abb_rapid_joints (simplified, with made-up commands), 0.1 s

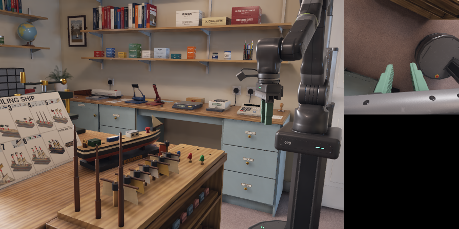R joints 3 36 83 2 63 54, 551 -86 226, -2 3 -100, -85 -53 0, 30. Torso joints 488. Base. Camera 1495 130 403, -84 -51 -18, -53 85 3
MoveAbsJ [3.1,35.7,83.0,1.9,62.6,53.8], v10, fine, tool0;
g_MoveTo 30.0;
Set_torso [488.4];
Set_base [0.0,0.0,0.0];

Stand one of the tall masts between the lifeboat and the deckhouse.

MoveAbsJ [3.1,35.8,82.9,1.9,62.7,53.9], v150, fine, tool0;
Set_base [27.8,8.5,-1.7];
